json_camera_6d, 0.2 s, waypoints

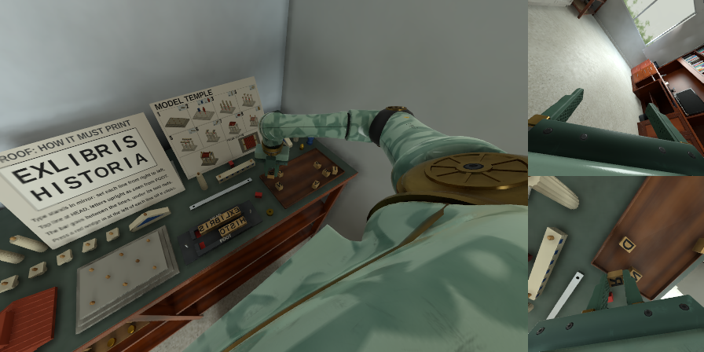R 28 -12 671, 1 63 78, 99 11 -9, 25. L -239 770 348, 29 88 -39, -66 -11 -75, 110. Base. Head -38 51. Camera 1381, 0 -63 -78
{"right": {"position": [0.028, -0.012, 0.671], "rotation": [0.143, -0.771, 0.621, 0.990, 0.108, -0.095], "gripper": 0.025}, "left": {"position": [-0.239, 0.770, 0.348], "rotation": [0.698, -0.468, -0.542, -0.656, -0.114, -0.746], "gripper": 0.110}, "base": [0.000, 0.000, 0.000], "head": [-0.663, 0.893]}

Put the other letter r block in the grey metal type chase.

{"right": {"position": [-0.003, 0.010, 0.639], "rotation": [-0.213, -0.755, 0.620, 0.977, -0.169, 0.129], "gripper": 0.016}, "left": {"position": [-0.239, 0.771, 0.348], "rotation": [0.698, -0.468, -0.543, -0.656, -0.113, -0.746], "gripper": 0.110}, "base": [0.000, 0.000, 0.000], "head": [-0.662, 0.893]}
